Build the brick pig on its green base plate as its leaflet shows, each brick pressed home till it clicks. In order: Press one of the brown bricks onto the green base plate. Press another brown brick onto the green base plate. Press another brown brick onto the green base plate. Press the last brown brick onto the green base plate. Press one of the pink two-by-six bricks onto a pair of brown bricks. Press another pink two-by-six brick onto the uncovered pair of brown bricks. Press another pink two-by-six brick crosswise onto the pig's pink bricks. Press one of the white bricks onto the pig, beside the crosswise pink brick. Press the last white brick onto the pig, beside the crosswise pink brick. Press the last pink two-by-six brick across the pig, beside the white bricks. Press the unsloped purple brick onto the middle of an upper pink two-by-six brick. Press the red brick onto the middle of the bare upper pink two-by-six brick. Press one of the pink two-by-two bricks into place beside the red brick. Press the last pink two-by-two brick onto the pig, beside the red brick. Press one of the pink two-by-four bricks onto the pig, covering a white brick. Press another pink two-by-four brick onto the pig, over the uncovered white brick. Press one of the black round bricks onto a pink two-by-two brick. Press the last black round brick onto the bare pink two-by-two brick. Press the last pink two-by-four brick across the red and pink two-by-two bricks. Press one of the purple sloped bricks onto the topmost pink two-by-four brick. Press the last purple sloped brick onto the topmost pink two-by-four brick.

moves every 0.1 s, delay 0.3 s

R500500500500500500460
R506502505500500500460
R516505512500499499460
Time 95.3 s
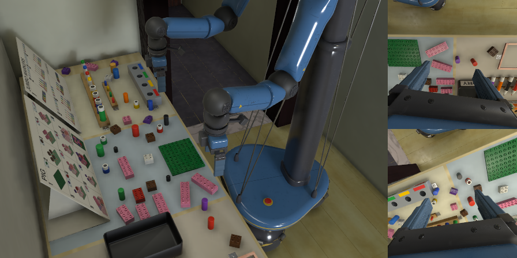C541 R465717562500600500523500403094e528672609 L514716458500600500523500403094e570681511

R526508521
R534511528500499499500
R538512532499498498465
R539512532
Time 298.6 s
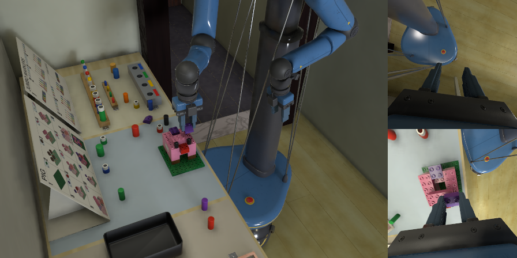C541 R493730513500600500591500540030e506690590 L581738541516598511555501416046e635665581

hold
R500501500
R499504499501501500500
R498507498501502499500
R498506499
R500505500
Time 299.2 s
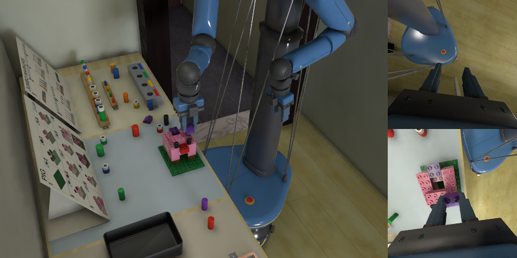C541 R494730513500600500591500541030e507690590 L581738541516598511555501416046e635665581

R500505500
R500506500
R500506500
R500508500
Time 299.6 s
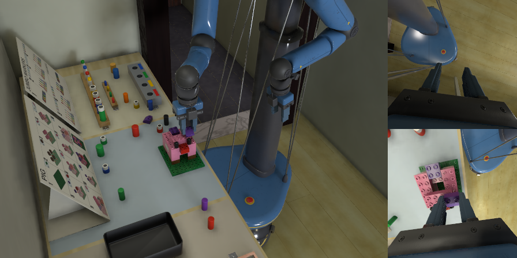C541 R493733513501600501592499540030e506690589 L581738541516598511555501416046e635665581

R499510500500500500500
R499512499
hold
hold
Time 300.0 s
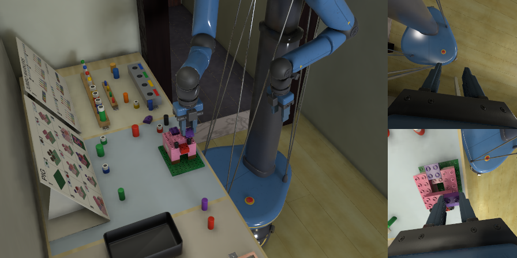C541 R493734513500600500592500539030e506690590 L581738541515598511555501416046e635665581

hold
R500507500500500499510
R500502500500500499509
R500501500
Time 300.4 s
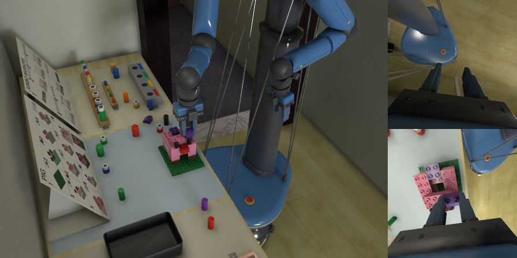C541 R493734513500600500592500539030e506690589 L581738542515598511555500416046e635665581

hold
hold
R500497501
R500486501
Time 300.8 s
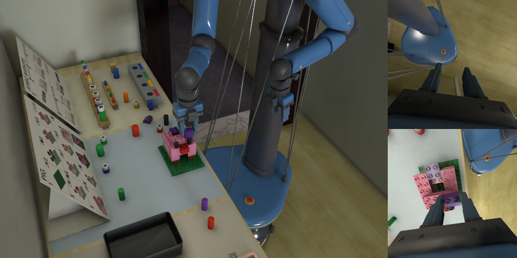C541 R493735512500600501592499539039e506690590 L581738541516598511555501416046e635665581

R498477500500501500506
R490479503499508500500
R481486508498515500500
R478492510498518500500
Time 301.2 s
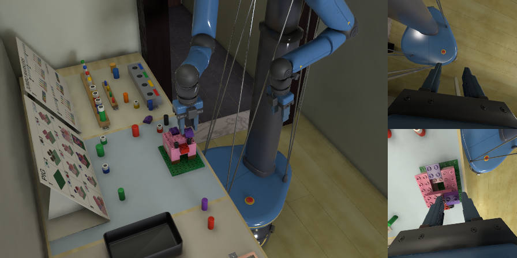C541 R493731513501600500592499539039e506690589 L581738541516598511555501416046e635665581

R478495510499518501500
R479499510499518501500
R481503510499518500500
R482506511500519500500
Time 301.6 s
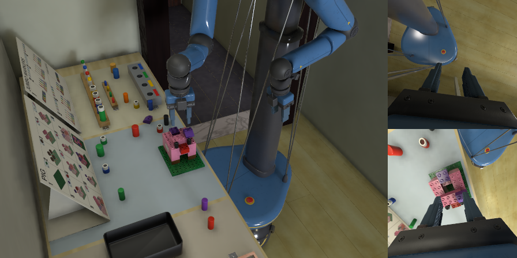C541 R485725516500600498598500518045e504691591 L581738541516598511555501416046e635665581

R483507511500519500500
R485508510500518500500
R485508510500518500500
R486509511500518500500
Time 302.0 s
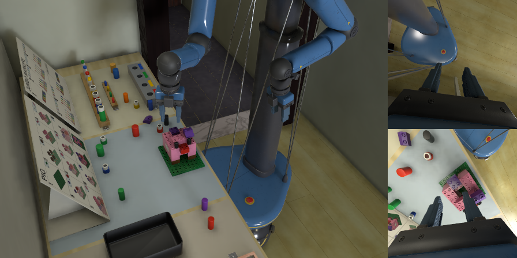C541 R477727520499600497599501490045e502692594 L581738541516598511555501416046e635665581

R487509512500518500500
R487509512500518500500
R487509512500519499500
R489509513500519499500
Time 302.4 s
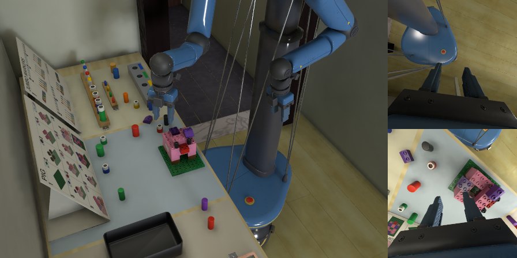C541 R470730525499600497593500463045e501692597 L581738541516598511555501416046e635665581

R490509513500518500500
R490509513500518500500
R490510514500518500500
R491510515500518500500
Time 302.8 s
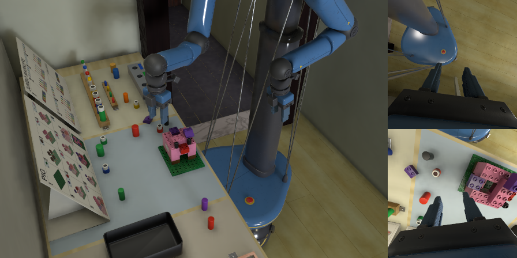C541 R465734530499600497578499438045e500693601 L581738541516598511555501416046e635665581

R492509514500518500500
R492509515500519499500
R493509515500519499500
R493509515500518500500
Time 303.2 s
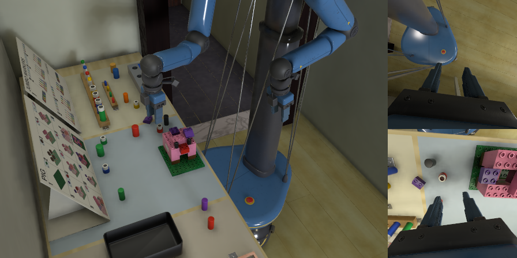C541 R461739536499600498558499419045e501695605 L581738541516598511555501416046e635665581

R493509516500518500500
R493508516500518500500
R494508516501518499500
R494508517501518499500
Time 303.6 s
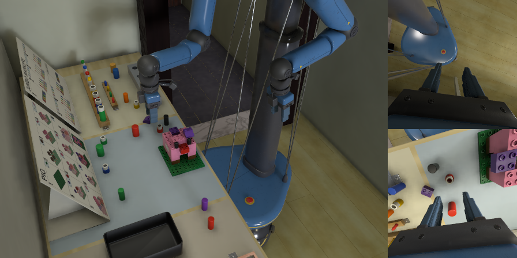C541 R457743543499600498533498406045e502696609 L581738541516598511555501416046e635665581

R495508517500518500500
R495509517500518500500
R495510517501518500500
R496510516501517500500
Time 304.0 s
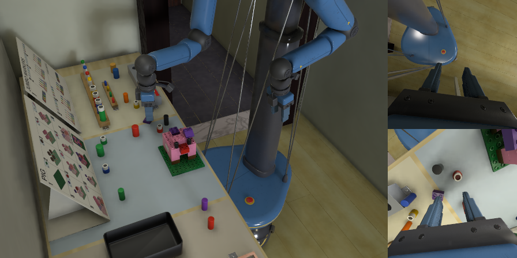C541 R454747550500600499505499400045e503696613 L581738541516598511555501416046e635665581

R497510514500514499500
R498509510500510499500
R498506507500507500500
R499503504
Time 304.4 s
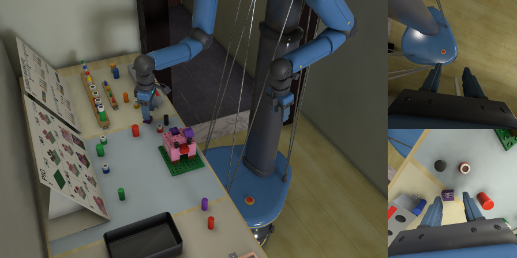C541 R452751557500600500479500402045e505697617 L581738541516598511555501416046e635665581

R500501501500501500500
hold
hold
R499510500501500500500
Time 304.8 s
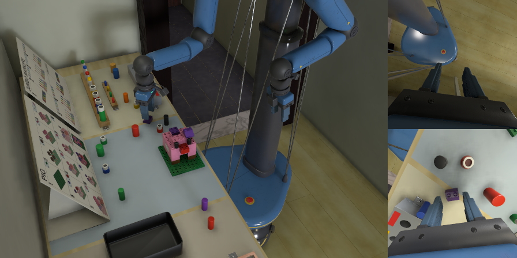C541 R451753560500600499470499404045e506697618 L581738541516598511555501416046e635665581

R499519501501500501460
R499517500500500501460
R500510500500500500460
R500504500
R500501500500500500460
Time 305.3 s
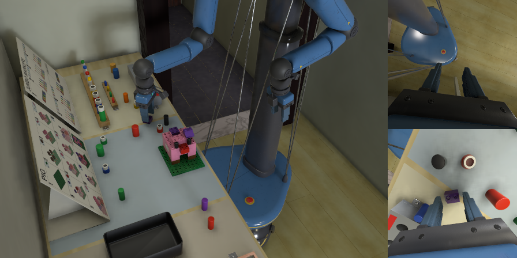C541 R451758560500600500470500405045e506697618 L581738541516598511555501416046e635665581

R500500500500500500469
hold
hold
hold
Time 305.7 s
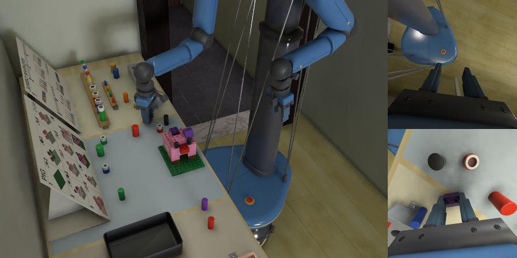C541 R451760560500600500470500405030e506697618 L581738541516598511555501416046e635665581

R500490500
R500481499500499500500
R502480493500493500500
R503483487500486500500
R503485485500482500500
R503486484500481500500
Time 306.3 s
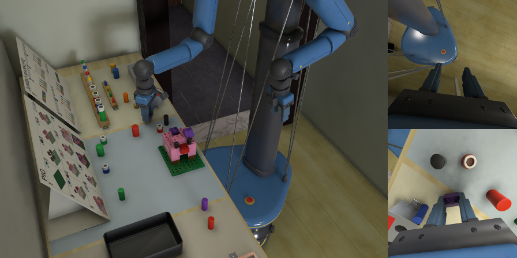C541 R451756560500600500471500404030e506697618 L581738541516598511555501416046e635665581

R503488485500482500500
R503490485500483500500
R504490485500482500500
R505490485500482500500
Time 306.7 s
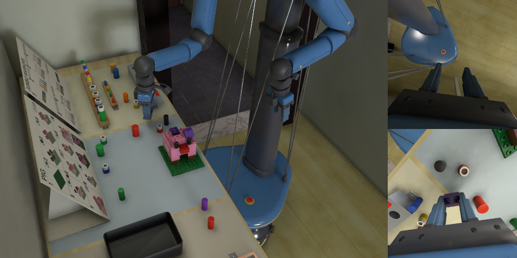C541 R453749554500600500495500400030e504697615 L581738541516598511555501416046e635665581

R504490484499482500500
R504491484500482499500
R505491485500482499500
R505491485500482500500
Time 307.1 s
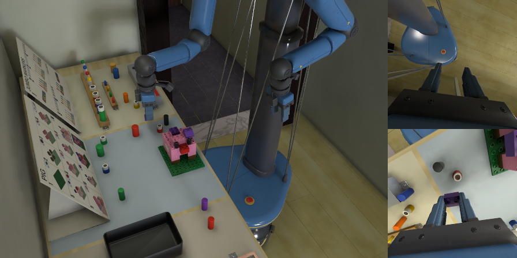C541 R454745547499600500522500403030e502696611 L581738541516598511555501416046e635665581

R506491484500482500500
R505491484500483500500
R505491485500483500500
R506491485499482500500
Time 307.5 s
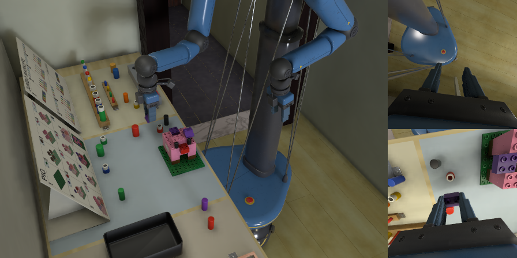C541 R457741540500600500548500413030e500695606 L581738541516598511555501416046e635665581

R506491485500482500500
R506490485500482500500
R506490485500482500500
R506491485500482500500
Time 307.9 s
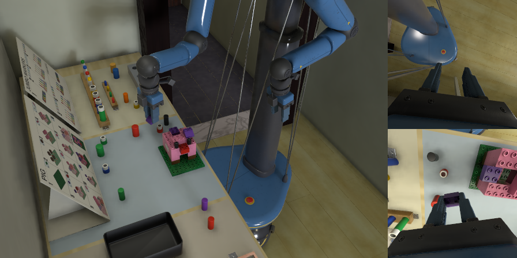C541 R459737533500600500570500429030e499693601 L581738541516598511555501416046e635665581

R506491485500482500500
R507491485500482500500
R508491485500482500500
R508492485500483500500
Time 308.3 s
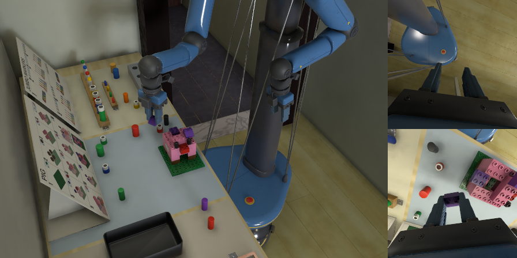C541 R462733527500600500587500451030e498692596 L581738541516598511555501416046e635665581

R508493485499483500500
R508493485500482500500
R509494485500482500500
R510495486500482500500
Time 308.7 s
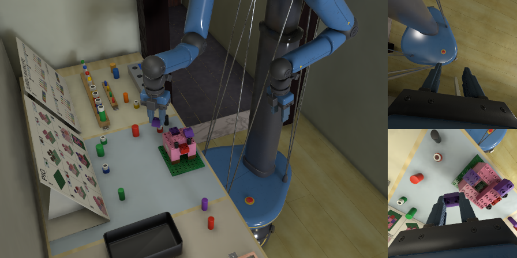C541 R466729520500600500597500476030e497690591 L581738541516598511555501416046e635665581

R511498486500482500500
R512500486500482500500
R513503488500483500500
R513505489499485500500
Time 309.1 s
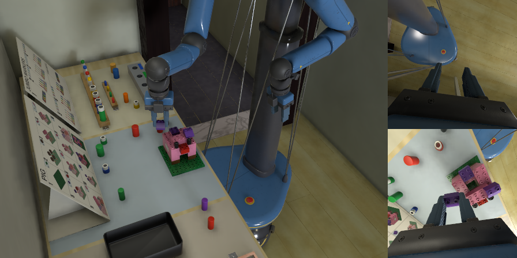C541 R470727514500600500600500504030e498688586 L581738541516598511555501416046e635665581

R511506492500488500500
R510506494500491500500
R507505496500494500500
R504504498500496500500
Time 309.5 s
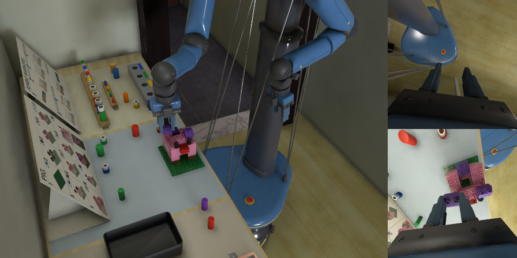C541 R475728508500600499596501529030e499686583 L581738541516598511555501416046e635665581

hold
hold
hold
R501504500500500499500
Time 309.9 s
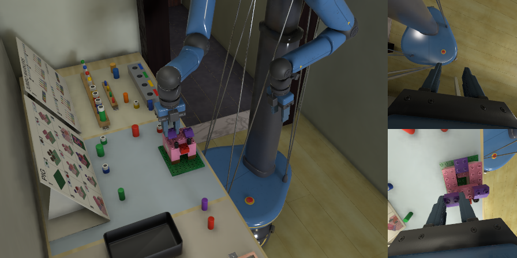C541 R479730506499600500592501539030e500686582 L581738541516598511555501416046e635665581

R501507500
R500507500
R500505500
R500505500
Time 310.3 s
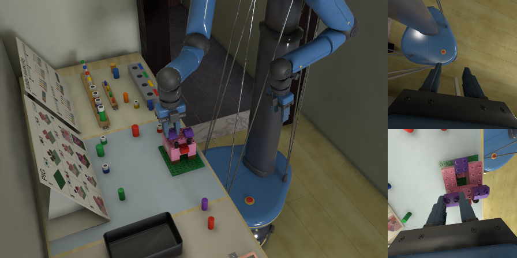C541 R479732506500600500592500539030e500686582 L581738541516598511555501416046e635665581

R500505500
R500506500
R500509499
R500510499
